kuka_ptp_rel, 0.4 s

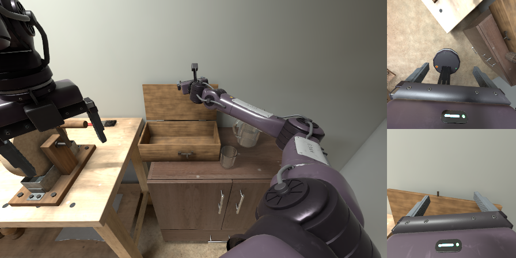R joints 39 72 -35 84 -3 -42 71, 681 -617 349, 81 -57 -16, -55 -82 13, 110. L joints 162 -7 -134 86 -29 74 -163, 441 -58 440, 0 0 -100, 0 -100 0, 110. Torso joints 742. Camera 116 -66 666, 55 -56 -62, -71 -70 0

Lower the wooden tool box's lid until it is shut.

R: PTP_REL {A1 6.47, A2 -9.70, A3 -6.04, A4 -2.07, A5 11.53, A6 -13.02, A7 -5.47}
L: PTP_REL {A1 0.10, A2 -0.10, A3 0.06, A4 -0.14, A5 -0.02, A6 0.18, A7 0.04}
SET_torso({t1 -0.9})
